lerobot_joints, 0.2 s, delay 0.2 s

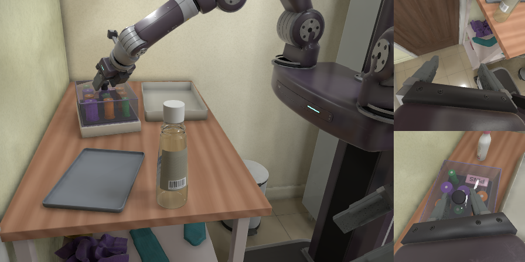R joints 2 27 72 26 119 -44 98, 609 -344 129, 37 -62 -69, -85 -52 1, 48. L joints 71 26 21 123 76 45 4, 293 402 130, 63 -27 -73, -50 -86 -11, 94. Torso joints 659. Camera 591 657 440, -25 -87 -43, -97 25 5
{"right_j1.pos": 2.3, "right_j2.pos": 27.5, "right_j3.pos": 72.1, "right_j4.pos": 25.5, "right_j5.pos": 119.1, "right_j6.pos": -43.7, "right_j7.pos": 98.2, "right_grip.pos": 51, "left_j1.pos": 71.4, "left_j2.pos": 26.1, "left_j3.pos": 21.3, "left_j4.pos": 123.2, "left_j5.pos": 75.7, "left_j6.pos": 44.9, "left_j7.pos": 4.3, "left_grip.pos": 100, "t1.pos": 659.0}

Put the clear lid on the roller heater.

{"right_j1.pos": 2.0, "right_j2.pos": 16.5, "right_j3.pos": 74.7, "right_j4.pos": 31.7, "right_j5.pos": 121.4, "right_j6.pos": -44.9, "right_j7.pos": 95.4, "right_grip.pos": 98, "left_j1.pos": 71.5, "left_j2.pos": 26.0, "left_j3.pos": 21.2, "left_j4.pos": 123.4, "left_j5.pos": 75.5, "left_j6.pos": 45.0, "left_j7.pos": 4.4, "left_grip.pos": 100, "t1.pos": 659.0}
